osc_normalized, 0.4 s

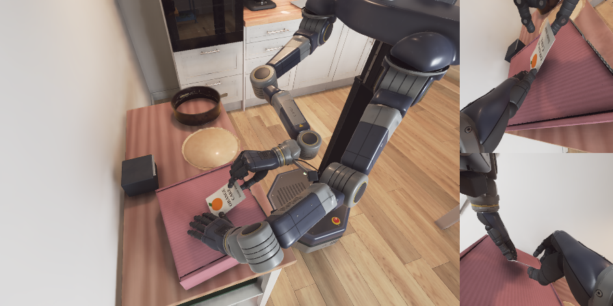R 545 243 164, 70 8 -71, 71 -4 70, 15, tips 14 24 124, 15 63 125, 6 44 74, -10 40 66, -22 40 58. L 620 361 73, 10 6 -99, -44 90 1, 30, tips 56 -104 74, 26 -144 96, 4 -154 100, -18 -145 97, -40 -123 85. Base. Camera 641 588 694, -16 -66 -74, -96 28 -4

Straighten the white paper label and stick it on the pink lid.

[-0.138, -0.374, 0.159, 0.000, 0.000, 0.000, 0.77, 0.002, 0.015, 0.000, 0.000, 0.000, 0.000, 0.000, 0.000, 0.000, 0.000, 0.000, 0.000, 0.005, -0.006, 0.005, -0.108, -0.036, 0.145, 0.054, -0.109, -0.072, 0.48, 0.000, 0.000, 0.000, -0.001, 0.011, 0.011, 0.005, -0.006, -0.005, 0.000, 0.000, 0.000, 0.000, 0.000, 0.000, 0.000, 0.000, 0.000]
